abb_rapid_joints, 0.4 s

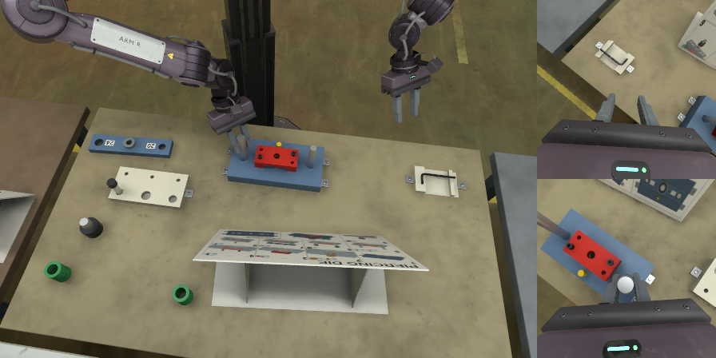R joints 72 53 -124 123 -23 -50 -63, 363 -146 92, 42 11 -90, 26 -97 0, 23. L joints 88 70 -125 123 -35 -44 -47, 434 281 154, 50 8 -86, 15 -99 0, 40. Torso joints 915. Base. Camera 888 -227 902, -45 13 -89, 29 96 -1
T_ROB_R: MoveAbsJ [72.1,52.7,-124.3,122.7,-22.9,-49.8,-63.1], vmax, fine, tool0;
T_ROB_R: g_MoveTo 23.3;
T_ROB_L: MoveAbsJ [87.6,70.4,-125.2,123.3,-34.6,-43.8,-46.6], vmax, fine, tool0;
T_ROB_L: g_MoveTo 39.6;
Set_torso [915.1];
Set_base [0.0,0.0,0.0];

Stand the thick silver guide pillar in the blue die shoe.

T_ROB_R: MoveAbsJ [71.2,51.9,-125.0,121.2,-20.6,-49.7,-64.5], vmax, fine, tool0;
T_ROB_R: g_MoveTo 50.3;
T_ROB_L: MoveAbsJ [87.6,70.3,-125.2,123.3,-34.6,-43.7,-46.6], vmax, fine, tool0;
